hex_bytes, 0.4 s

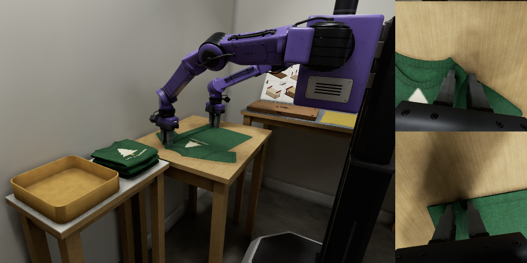R 105 415 1250, 1 100 0, 76 0 -65, 24. L -119 415 986, 0 100 0, -76 0 65, 23. Base. Camera 1149, 1 34 94, 100 -4 0

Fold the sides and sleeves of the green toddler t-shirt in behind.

80580A801800800800CB97F77F9800800800800CF4800800800
